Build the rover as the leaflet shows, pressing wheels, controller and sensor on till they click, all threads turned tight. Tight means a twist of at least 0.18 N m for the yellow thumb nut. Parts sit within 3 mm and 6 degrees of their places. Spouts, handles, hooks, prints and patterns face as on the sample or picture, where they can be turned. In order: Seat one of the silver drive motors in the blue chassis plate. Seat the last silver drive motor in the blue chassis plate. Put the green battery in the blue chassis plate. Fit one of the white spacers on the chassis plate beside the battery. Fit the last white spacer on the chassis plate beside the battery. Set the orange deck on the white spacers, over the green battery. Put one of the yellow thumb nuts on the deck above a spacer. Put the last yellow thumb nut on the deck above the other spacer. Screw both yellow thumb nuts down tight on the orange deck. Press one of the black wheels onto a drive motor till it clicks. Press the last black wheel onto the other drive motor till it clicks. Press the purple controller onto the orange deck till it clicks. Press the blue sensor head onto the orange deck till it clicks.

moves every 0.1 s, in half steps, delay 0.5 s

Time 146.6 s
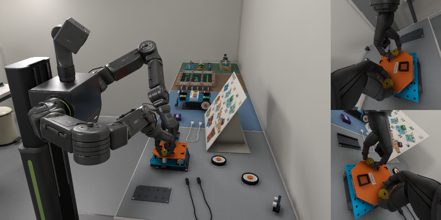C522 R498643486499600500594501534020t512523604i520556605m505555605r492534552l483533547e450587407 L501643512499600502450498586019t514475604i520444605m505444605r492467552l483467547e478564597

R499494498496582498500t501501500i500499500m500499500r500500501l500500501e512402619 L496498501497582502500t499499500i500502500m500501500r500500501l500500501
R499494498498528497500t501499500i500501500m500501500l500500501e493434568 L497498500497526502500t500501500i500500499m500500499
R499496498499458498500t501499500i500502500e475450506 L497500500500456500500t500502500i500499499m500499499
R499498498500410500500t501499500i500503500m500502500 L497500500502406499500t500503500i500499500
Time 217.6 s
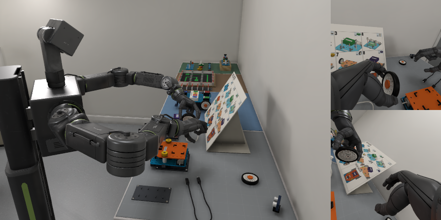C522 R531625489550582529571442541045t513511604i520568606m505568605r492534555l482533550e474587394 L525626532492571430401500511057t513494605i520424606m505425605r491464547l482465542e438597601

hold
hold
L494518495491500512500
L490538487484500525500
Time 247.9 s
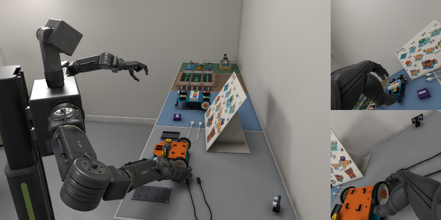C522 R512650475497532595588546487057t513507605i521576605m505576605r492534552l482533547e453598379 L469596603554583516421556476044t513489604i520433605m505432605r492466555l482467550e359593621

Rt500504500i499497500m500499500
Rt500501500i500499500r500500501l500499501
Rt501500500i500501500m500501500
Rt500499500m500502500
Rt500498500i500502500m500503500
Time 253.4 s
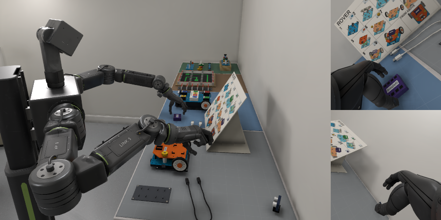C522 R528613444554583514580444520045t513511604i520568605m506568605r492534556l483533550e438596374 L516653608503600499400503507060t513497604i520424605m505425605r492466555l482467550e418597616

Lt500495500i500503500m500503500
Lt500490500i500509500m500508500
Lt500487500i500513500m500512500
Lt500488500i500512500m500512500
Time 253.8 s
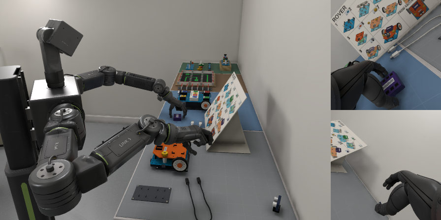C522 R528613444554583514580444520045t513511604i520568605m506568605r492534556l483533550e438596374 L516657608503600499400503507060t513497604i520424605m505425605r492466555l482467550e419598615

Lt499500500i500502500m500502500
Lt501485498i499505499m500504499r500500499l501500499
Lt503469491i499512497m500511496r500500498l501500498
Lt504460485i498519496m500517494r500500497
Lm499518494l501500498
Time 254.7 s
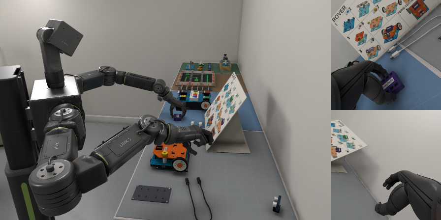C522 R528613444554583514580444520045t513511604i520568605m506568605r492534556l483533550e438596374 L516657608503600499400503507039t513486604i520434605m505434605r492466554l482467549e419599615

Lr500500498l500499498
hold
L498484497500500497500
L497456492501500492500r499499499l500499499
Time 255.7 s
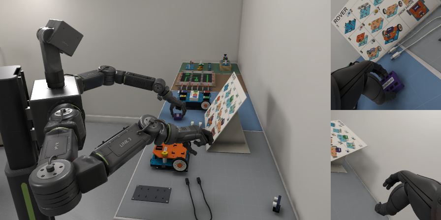C522 R528613444554583514580444520045t513511604i520568605m506568605r492534556l483533550e438596374 L516655608505600500400505507038t513485604i520435605m505435605r492466549l482466544e418598616

L487478370494506459500
L489478368495504464500
L490476367496504468500e529558478
L492476369498504477500
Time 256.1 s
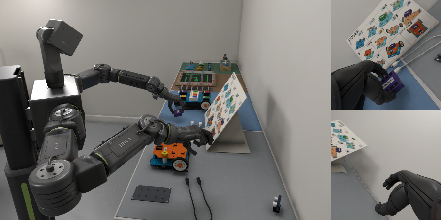C522 R528613444554583514580444520045t513511604i520568605m506568605r492534556l483533550e438596374 L516645596525597499403525507038t513485604i520435605m505435605r491465548l482465543e411597619

L493476368498504487500
L493478368498504497500
L495476366499504506500
L495476366501504514500e594490439
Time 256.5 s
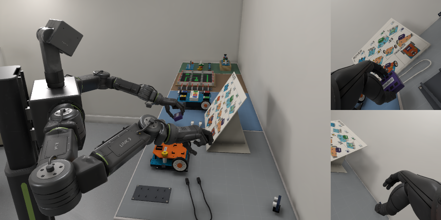C522 R528613444554583514580444520045t513511604i520568605m506568605r492534556l483533550e438596374 L515642577545589496411545509038t513485604i520435605m505435605r491465547l482465543e410607618

R497498500 L495474366502504523500
L495474366506504531500
L496476368506504538500
L497478372507504542500e598432394
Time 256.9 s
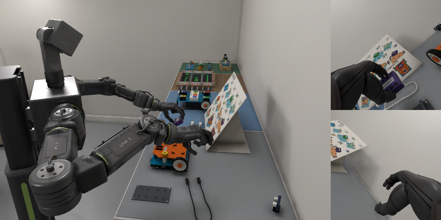C522 R528613444554583514580444520045t513511604i520568605m506568605r492534556l483533550e438596374 L514637551556583493418556510038t513485604i520435605m505435605r491465547l482465543e419614613

L497486380506504545500e585412394
L498498387506504545500e571404392
Re503506500 L498518407507504542500e553418400
L498538434506504535500e534436419
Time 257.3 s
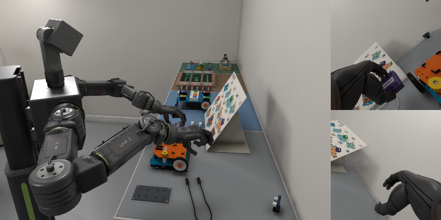C522 R528613444554583514580444520045t513511604i520568605m506568605r492534556l483533550e438596374 L513634528545589493412546512038t513485604i520435605m505435605r491465547l482465543e436611601

L500544463504502525500e519462448
L499528486501500514500
hold
hold
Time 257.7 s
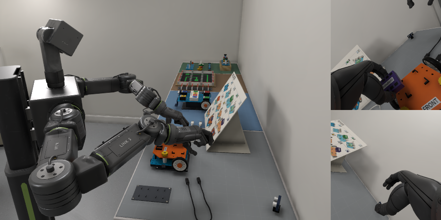C522 R528613444554583514580444520045t513511604i520568605m506568605r492534556l483533550e438596374 L512632506520598496403521516038t513485604i520435605m505435605r491465547l482465543e451598582

hold
hold
L500500500510498497500
L499504498518498497500e508472467
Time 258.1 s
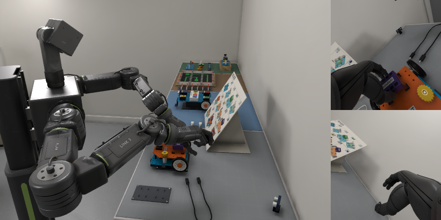C522 R528613444554583514580444520045t513511604i520568605m506568605r492534556l483533550e438596374 L512639497503600499402503517038t513485604i520435605m505435605r491465547l482465543e456590572

L499508498520498497500
L498510497e506476471
L498506497e502484483
L496504495e501494492
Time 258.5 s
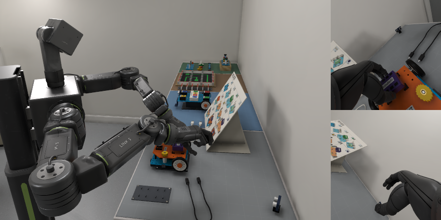C522 R528613444554583514580444520045t513511604i520568605m506568605r492534556l483533550e438596374 L512639497502600499402502517038t513485604i520435605m505435605r491465547l482465543e456590571

L497504500493500500500e499506506
L498504504487500502500
L498504507484500502500
L498504507486500501500
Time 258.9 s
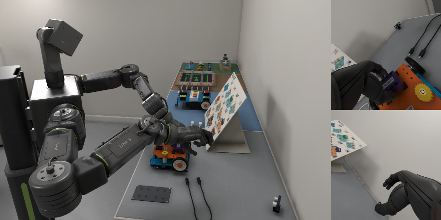C522 R528613444554583514580444520045t513511604i520568605m506568605r492534556l483533550e438596374 L512641497503600509401502516038t513485604i520435605m505435605r491465547l482465543e457586567

hold
L498500504496500501500
hold
hold
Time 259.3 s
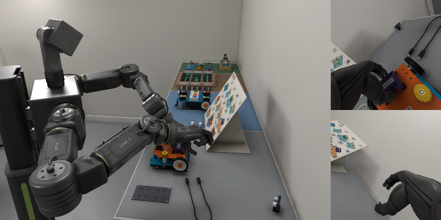C522 R528613444554583514580444520045t513511604i520568605m506568605r492534556l483533550e438596374 L512642497503600506401502516038t513485604i519435605m505435605r491465547l482465543e457586567

hold
L498506501t505451474i498529491m499526489r500499499
L498514501t506450471i498530490m499528488
L497520500t506449470i497530490
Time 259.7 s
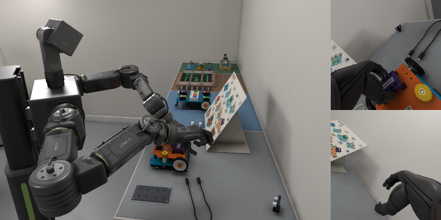C522 R528613444554583514580444520045t513511604i520568605m506568605r492534556l483533550e438596374 L512642497502600500401502516038t513485604i520435605m505435605r491465547l482465543e456588570

L497524500
L498530501
L498534501
L498534501
hold
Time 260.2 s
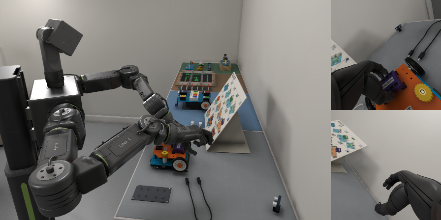C522 R528612444554583514580444520045t513511604i520568605m506568605r492534556l483533550e438596374 L512642497502600499401502516037t513485604i522435605m505435605r492464547l482465543e456588570

hold
hold
L497524502t508448469
L497516502t509448468i496530489
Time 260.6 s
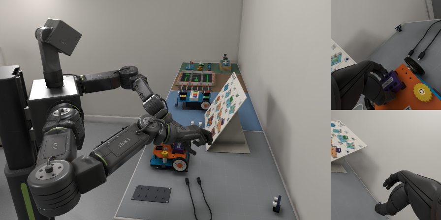C522 R527612444554583514580444520045t513511604i520568605m506568605r492534556l483533550e438596374 L512643497503600499401503516037t512484604i521435605m505435604r492464547l482465543e456589570

L498508501
L498502501
L496496501
L496490501
L494490499
hold
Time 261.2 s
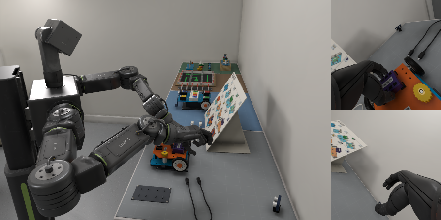C522 R527613444554583514580444520045t513511604i520568605m506568605r492534556l483533550e438596374 L512643497503600499401503516037t512485604i522436605m505435604r492464547l482465543e456589570

hold
hold
Lt503468490i495515497m499515496
Lt500501500i500501500m500501500
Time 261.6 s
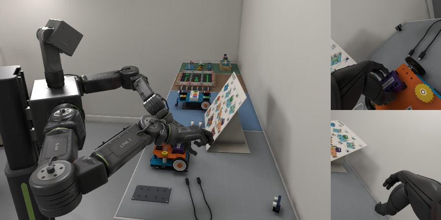C522 R528613444554583514581444520045t513511604i520568605m506568605r492534556l483533550e438596374 L512643497502600500401502516037t513486604i525437605m505436604r492464547l482465543e456589570

Li501499500m500499500
Lt500501500i502499500
Lt500501500i501499500m500499500
L498498501t500502500i500499500m500498500
Lt500508499i498493500m500492500r500501503l500500502
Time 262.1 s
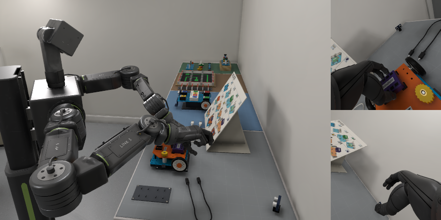C522 R528613444554583514580444520045t513511604i520568605m506568605r492534556l483533550e438596374 L512642497502600500401502516037t513486604i525437605m505436604r492464547l482465543e456588570

Lt500509500i496488500m500487500l500501503
Lt500506500i496492500m500491500r500501506l501502503
Lt500502500i497499500m500498500r500500504l501501504
R512506496500506497500t500505500i500495500m499495500 L497484502500500497500t500499500m500503500r500500502l500500503
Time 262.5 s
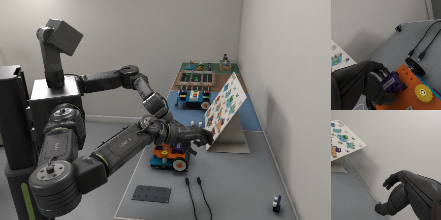C522 R528612444554583514580444520045t513511604i520568605m506568605r492534556l483533550e438596374 L512642497502600500401502516043t513489604i526433605m506433605r492464547l482465543e456588570

R540518487500516493500 L495458506498500491500i499502500m500504500r500500502e494474509
R572530476500528490500t500505500i500495500m500495500 L489444518497502482500i499501500l500500501
R599540468500538490500t500504500i500495500m500495500 L481446534494502469500r500500502l500500501
R611544464501544494500t500504500 L471460552493504460500t500494500i499505500m500505500r500501502l501501501
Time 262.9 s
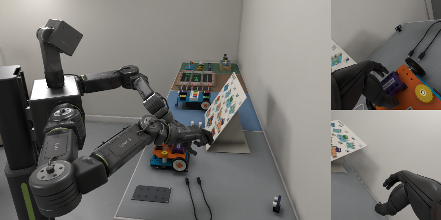C522 R528613444554583514580444520045t513511604i520568605m506568605r492534556l483533550e438596374 L512642497502600500401502516060t513496604i523424605m506423605r492465550l482466545e456588570

R618544464500544503500t500505499m500497499 L466472565491504454500i500505500
R614542465500544513500t501520495i499490498m500491497r500500498l500500498 L461480574490506453500t500494500i500505500m500505500
R606538465502540523500t500503500i500498500m500498500r500500499l499500500 L455484584490506453500t500494500e437530600
R596534468504538529500t500496501i500502500m500502501r500500501l500500501 L449486596492508456500t501481497i499509499m500509498r500500498l500499499e419534608
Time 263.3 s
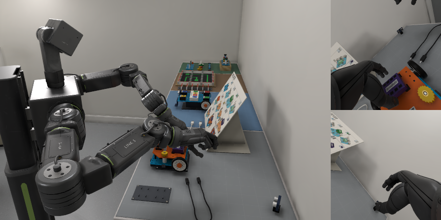C522 R534615441557581510580442514035t513515604i520563605m505563605r492534556l483533550e442596375 L512636498507600499402507516058t513496604i520426605m506425605r492465554l482467549e455585572

R587528472506534535500r500500501l500500501e581484564 L446486611492508459500t500496500i500503500m500502500r500500499l500499500e395538616
R579524476508530537500 L441486622493510468500t499505501i500499500m500499501r500500501e374532615
R573520478510526537500 L440486627496510481500t499510501r500500501l500500501e356514608
R568522477513526538500 L444486622500508493500e354502589
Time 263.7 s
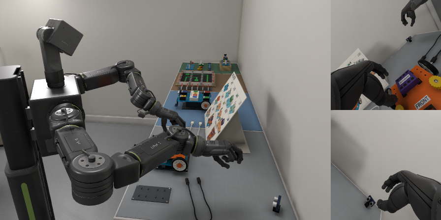C522 R554623435557582495582443494021t513524603i520557605m505557604r492534555l482533550e458595382 L508630508532595494407532518048t513490604i520431605m506430605r492466556l482468550e448585587

R565522476516524538500 L452488609501506502500e368492564
R559526478516522538500 L464490579501506504500e400490540
R552530483515520534500 L479494546e441486522
R537528490512514523500 Le478492507
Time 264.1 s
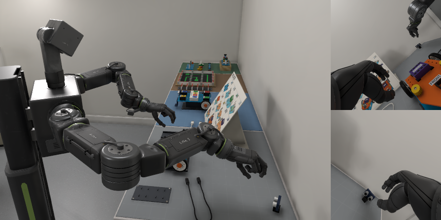C522 R570630429538592489588461474026t513521604i520559605m505559605r492534556l482533550e472593392 L500627526554583487419555520036t513483604i520435605m506434605r492466555l482467550e432591607

R520520493507508512500
R505508496504504505500 L498500501
hold
hold
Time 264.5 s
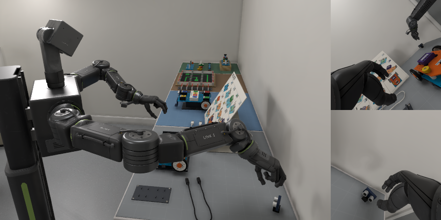C522 R579634425517598492590481461026t513520604i520559605m505559605r492534556l482533550e484591406 L492625543555582485421558523044t512489604i520433605m506432606r492466556l482467550e409591620

hold
R498498501
hold
R504512502
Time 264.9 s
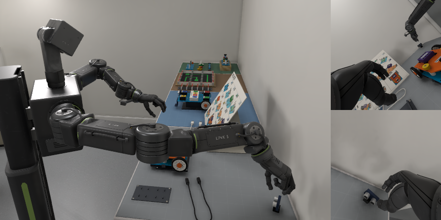C522 R585639424503600498588497453027t513520604i520559605m505559605r492534556l482533550e489592416 L491625546554583484421556524044t512489604i520433605m506432606r492466556l482467550e406590621

R515536506499502498500
R520554507499504498500
R516554508
R506542505
R498528501
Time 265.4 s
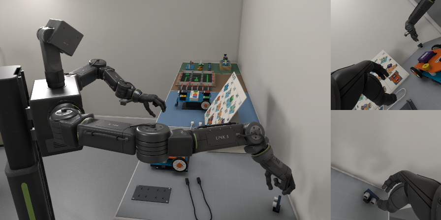C522 R585639424503600498588497453027t513520604i520559605m505559605r492534556l482533550e489592416 L491625547554583484421556524044t512489604i520433605m506432606r492466556l482467550e406590621

R496516498
hold
hold
R497498502
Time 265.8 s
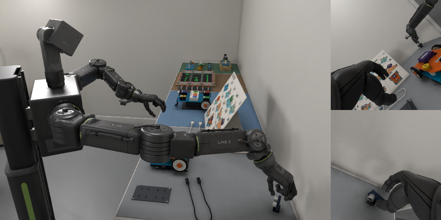C522 R588646425503600498587497451027t513520604i520559605m505559605r492534556l482533550e492596422 L491625547554583484421556524044t512489604i520433605m506432606r492466556l482467550e406590621

Rt500504500i500496500m500495500
hold
Rt500504500i500496500m500495500
Rt500504500i500496500m500495500
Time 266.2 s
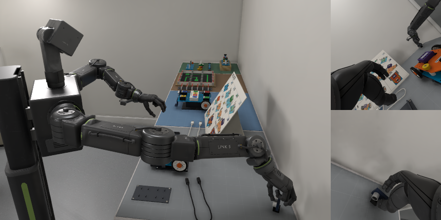C522 R589650424503600498587496451027t513520604i520559605m505559605r492534556l482533550e492598423 L491625546554583484421556524044t512489604i520433605m506432606r492466556l482467550e406590621

Ri500496500m500495500
Rt500503500i500496500m500495500
Rt500504500i500496500m500495500
Ri500496500m500495500
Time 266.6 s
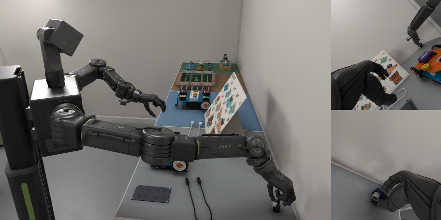C522 R589651425503600498587496451023t513522604i520557605m505557605r492534556l482533550e492598423 L491625547554583484421556524044t512489604i520433605m506432606r492466556l482467550e406590621

Rt499504500i500496500m500495500
Rt499499500i500495500
Rt500501500i500499500m500499500
Rt501510497i499497499m500496498r500500499l500500499
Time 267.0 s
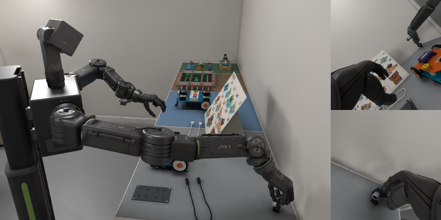C522 R589651425503600498587496451012t513526604i520551605m505550605r492534556l482533550e492598423 L491625547554583484421556524044t512489604i520433605m506432606r492466556l482467550e406590621

Rt502519493i499495497m499493495r500500497l501500498
Rt502522491i498492496m499490494
Ri498491496r500500497l501500498
Rl500500498
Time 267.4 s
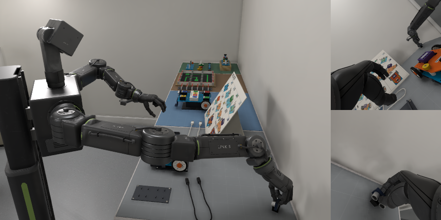C522 R589650425503600498587496451006t513528605i520547606m505545606r492534556l482533550e492598423 L491625547554583484421556524044t512489604i520433605m506432606r492466556l482467550e406590621

Ri499490496r500500498
Rr500500498l500500498
hold
Rr500500498l501501498
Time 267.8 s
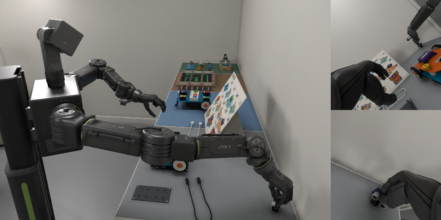C522 R589651425503600498587496451003t513530604i520547605m505545605r492534554l482533549e492598423 L491625547554583484421556524044t512489604i520433605m506432606r492466556l482467550e406590621

hold
hold
Rr500501499l500501499
R496496501
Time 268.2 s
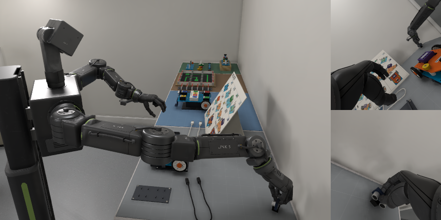C522 R589651425503600498587496451003t513531604i520547605m506545605r492533551l482533546e492598423 L491625547554583484421556524044t512489604i520433605m506432606r492466556l482467550e406590621

hold
Rr500501499l499501499
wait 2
R489466506500498497500
R479436516498496494500r499501499l501500500
R452424536493492488500
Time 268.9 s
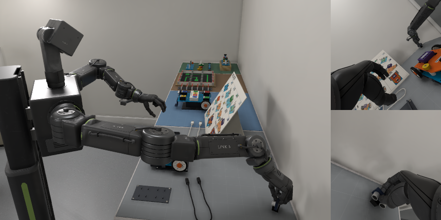C522 R589650425503600498587496451003t513531604i520547605m506545605r492534548l482535544e492598422 L491625547554583484421556524044t512489604i520433605m506432606r492466556l482467550e406590621

R422436559490490483500
R399452576489488478500e454476419
R388466584490486477500e457484432
R386474585492486479500e464490449
R386478588494486482500e475494466
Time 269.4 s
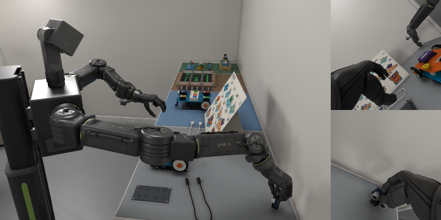C522 R588646426505600498588495452003t513531604i520547605m506545605r492535547l481536543e491596419 L491625547554583484421556524044t512489604i520433605m506432606r492466556l482467550e406590621

R388476587494486485500e484486482
R387478590496486488500e494452499
R387478590497486492500e501408522
R389478588499486496500e504376542
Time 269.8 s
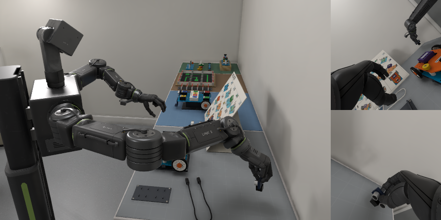C522 R576637435515599492589483457003t513531604i520547605m506545605r491536547l482536543e483591405 L491625546554583484421556524044t512489604i520433605m506432606r492466556l482467550e406590621

R388478581499488498500e502368559
R389478578500488503500e498376567
R390476577499488506500e496390575
R392478579500488510500e493404578
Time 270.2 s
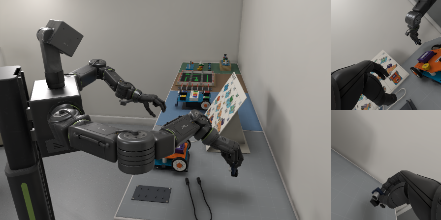C522 R555633451528595489589470467003t513531604i520547605m506545605r491536547l482536543e479589400 L491625546554583484421556524044t512489604i520433605m506432606r492466556l482467550e406590621

R391476582501488514500e488410584
R391478584502486519500e477404592
R391478584503486520500e468408594
R392482583502486523500e462414596
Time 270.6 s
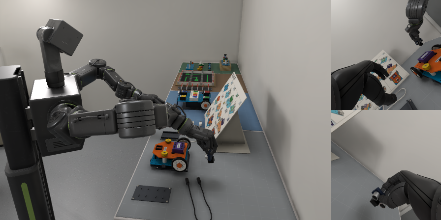C522 R536629467532594492591467475003t513531604i520547605m506545605r491536547l482536543e480568408 L491625547554583484421556524044t512489604i520433605m506432606r492466556l482467550e406590621

R392492583504488525500e469438588
R399508578502488526500e486464581
R420532563502488523500e508494567
R448548541502490519500e521514552
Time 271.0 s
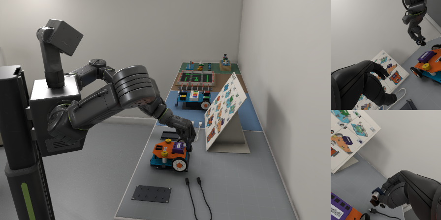C522 R520626479528596494594472481003t513531604i520547605m506545605r491536547l482536543e478552422 L491625547554583484421556524044t512489604i520433605m506432606r492466556l482467550e406590621

R473542520
R488524507
hold
R497500500501500502500
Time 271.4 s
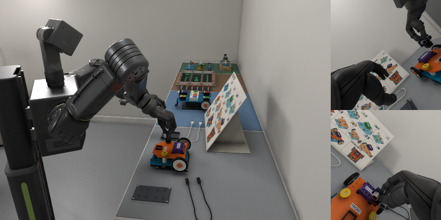C522 R502623494516599497598484488003t513531604i520547605m506545605r491536547l482536543e473540437 L491625547554583484421556524044t512489604i520433605m506432606r492466556l482467550e406590621

R497500500
hold
R499504498
R498510497498498501500
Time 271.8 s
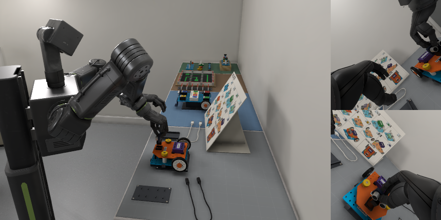C522 R493631501507600498600493493003t513531604i520547605m506545605r491536547l482536543e475541444 L491625547554583484421556524044t512489604i520433605m506432606r492466556l482467550e406590621

R498514497
R498514497
R498512497
R498510497
